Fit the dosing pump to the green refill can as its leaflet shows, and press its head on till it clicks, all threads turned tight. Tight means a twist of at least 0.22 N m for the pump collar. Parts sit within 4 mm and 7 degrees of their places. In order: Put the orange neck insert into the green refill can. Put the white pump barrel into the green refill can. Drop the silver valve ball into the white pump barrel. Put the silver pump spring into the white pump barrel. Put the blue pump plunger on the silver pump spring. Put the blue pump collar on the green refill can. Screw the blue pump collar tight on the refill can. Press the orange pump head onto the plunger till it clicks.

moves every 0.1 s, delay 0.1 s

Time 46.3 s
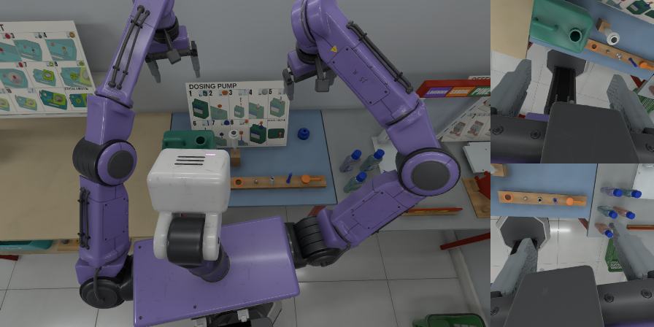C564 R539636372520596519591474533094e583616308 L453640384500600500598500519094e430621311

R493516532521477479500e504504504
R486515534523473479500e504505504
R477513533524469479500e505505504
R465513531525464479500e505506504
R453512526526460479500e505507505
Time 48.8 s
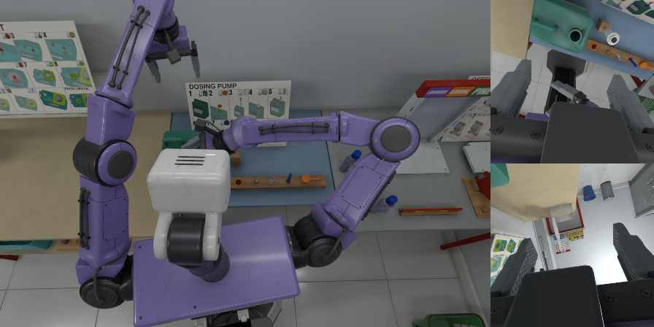C564 R457682336424562479527501404094e578628331 L453640384500600500598500519094e430620311

R537526503532455482500e496511513
R539523511531457482500e495511512
R540520518528460482500e495510511
R540517523526462482500e495509510
R539514527524465483500e495508509
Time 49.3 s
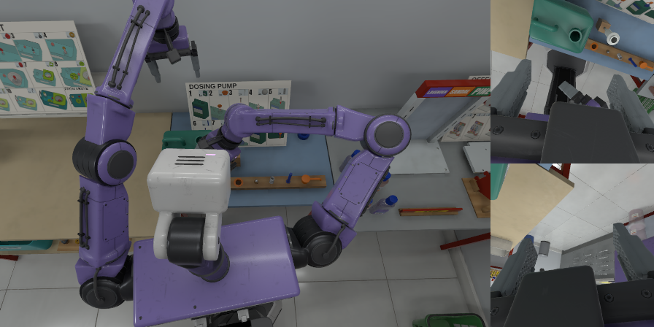C564 R472691340457587475578522441094e577633335 L453640384500600500598500519094e430620311

R537510529522468483500e496507508
R535507531519471484500e496507507
R532504531517474485500e496507507
R529502529515477486500e497506506
R526500527513481487500e497505505
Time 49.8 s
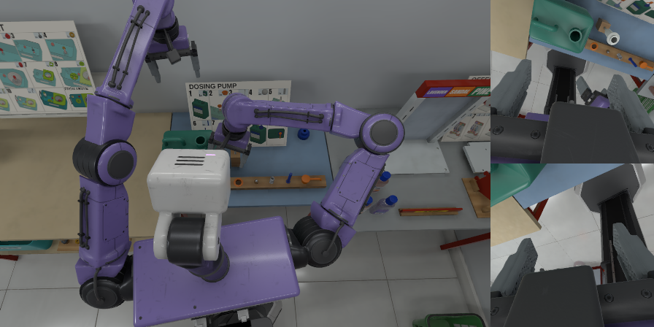C564 R485694352484598488598514483094e576636338 L453640384500600500598500519094e430620311

R522499524511484488500e497504504
R518498521509487490500e497503503
R514498517507489492500e498503503
R510498512505492494500e499502502
R507499508503495496500
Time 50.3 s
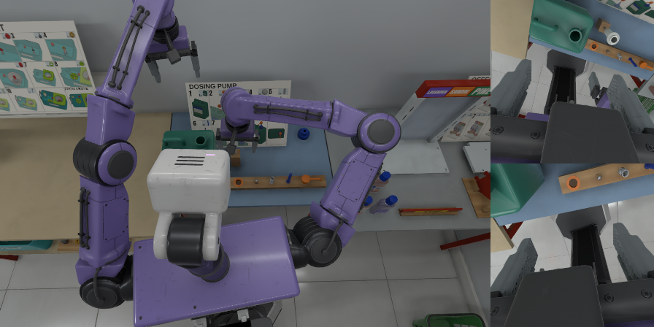C564 R493694360498600498600502503094e575638339 L453640384500600500598500519094e430620311

hold
hold
hold
hold
R500511500500500500460 L495504497502503498500
R500523500 L489509495504506496500
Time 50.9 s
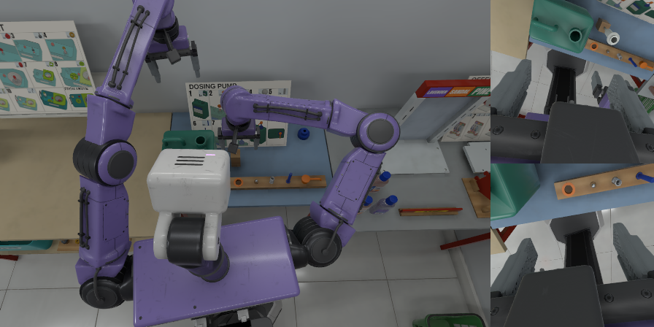C564 R494694361500600500600500505091e575638339 L453640384500600500598500519094e430620311

R500541499e501518509 L480515491507511493500
R499553499e501525512 L473519488510515491500
R499562499e500528513 L469522485512518489500
R499566500e499530513 L468523484512519487500
R500569500e497532513 L469524483511519486500
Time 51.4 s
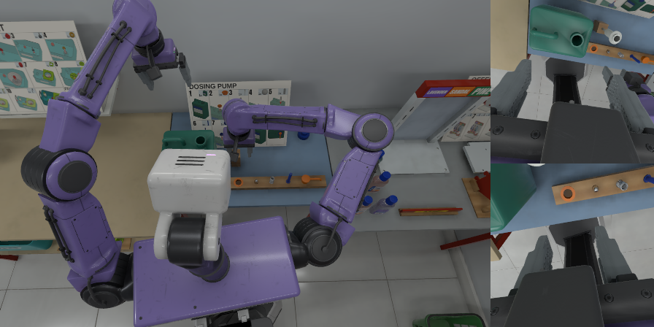C564 R494712361500600500600500505054e575647344 L444647380511599510599488502094e410608295

R500569500e496534513 L469524483510519486500
R500570499e494534512 L470524482509519486500
R500569499e493534511 L470524482509519485500
R500567499e491534510 L469524481508519485500
R500561500e492533508 L469523481507519484500
